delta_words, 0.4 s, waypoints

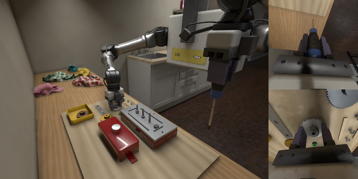R -122 395 688, 0 100 0, 82 0 57, 42. L 206 110 317, 0 100 0, 82 0 57, 29. Base. Camera 427, -1 40 92, 100 3 0

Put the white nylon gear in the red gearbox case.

R right 0 tipaway 0 close 41 L right 0 close 28 B500500500
